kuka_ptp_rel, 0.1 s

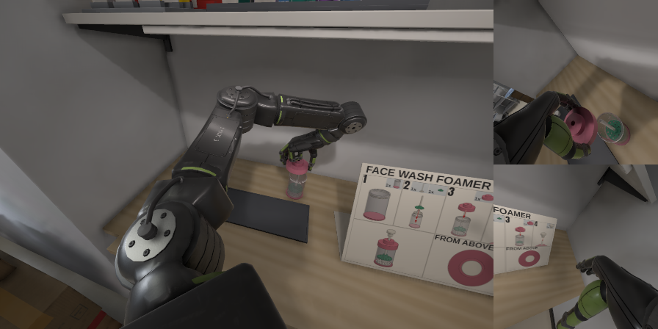R joints 99 37 -66 95 -112 98 -128, 545 -162 358, 0 0 -100, 100 0 0, 96, tips 15 -12 123, 21 106 124, 4 106 125, -13 107 122, -28 104 102. L joints 107 53 -113 81 83 -115 148, 461 451 182, -2 0 -100, 58 -81 -1, 68, tips 15 -4 125, 24 -87 125, 6 -88 125, -10 -43 56, -22 -42 51. Torso joints 453. Base. Head 62 38. Camera 65 77 585, 37 69 -62, 88 -47 0

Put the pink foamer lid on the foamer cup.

L: PTP_REL {A1 -0.12, A2 -0.15, A3 0.18, A4 -0.26, A5 0.22, A6 -0.01, A7 0.46}
L: GRIP(53.3)
